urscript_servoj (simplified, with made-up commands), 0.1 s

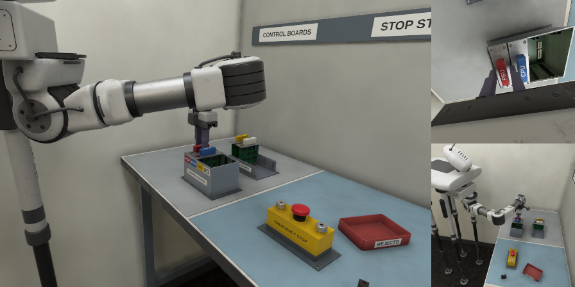R joints 22 100 -89 115 100 -87 74, 601 258 120, 0 0 -100, 32 -95 0, 29. Torso joints 664. Base. Camera 383 -584 399, 29 91 -30, 96 -29 3
servoj([0.3917, 1.7492, -1.5541, 2.0050, 1.7411, -1.5119, 1.2883])
rq_move(188)
set_torso([0.664])
set_base([0.000, 0.000, 0.0000])

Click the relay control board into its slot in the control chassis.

servoj([0.3835, 1.7729, -1.5056, 1.9523, 1.7834, -1.5559, 1.2527])
